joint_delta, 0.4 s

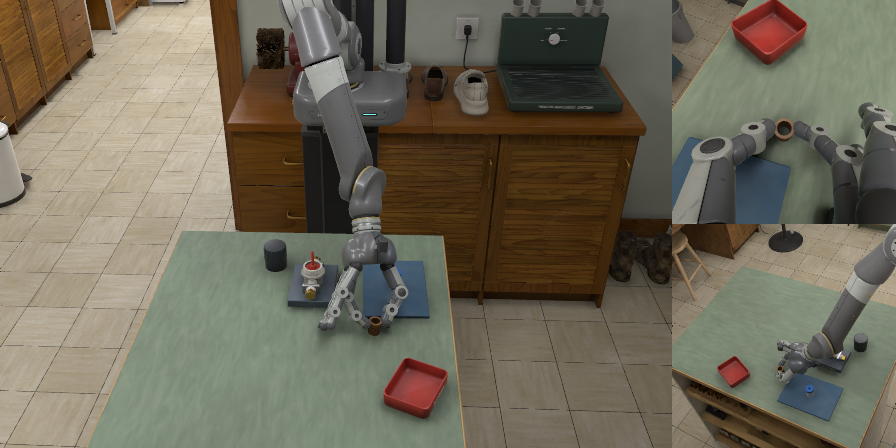R joints 9 53 23 109 33 -28 50, 736 119 36, 66 11 -75, 27 -96 9, 20, tips 0 -22 176, 30 99 175, 0 21 178, -30 102 174. Torso joints 828. Camera 1872 132 996, -84 -7 -54, -6 100 -2

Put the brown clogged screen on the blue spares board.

R500502500499499497502485t500509497i500500500m500486495r500506496 T499
